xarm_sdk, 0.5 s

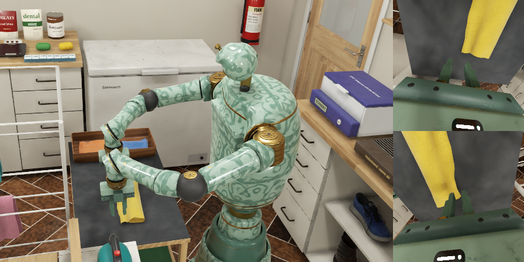R 535 -61 74, -4 0 -100, 100 -4 -4, 16. L 548 138 73, -4 -1 -100, -100 4 4, 29. Base. Camera 712 1372 1132, -28 -82 -50, -96 28 8
right.set_servo_cartesian([534.5, -60.9, 73.6, -177.9, 0.3, 87.8])
right.set_gripper_position(126)
left.set_servo_cartesian([548.4, 138.2, 73.3, 177.5, -0.4, -92.5])
left.set_gripper_position(224)
base.move(0.0, 0.0, 0.0)

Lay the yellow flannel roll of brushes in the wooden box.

right.set_servo_cartesian([515.9, -42.4, 75.5, -179.2, 0.4, 87.8])
right.set_gripper_position(574)
left.set_servo_cartesian([526.1, 166.3, 89.3, 178.6, -0.1, -91.5])
left.set_gripper_position(309)
base.move(-0.1, 0.0, 0.0)
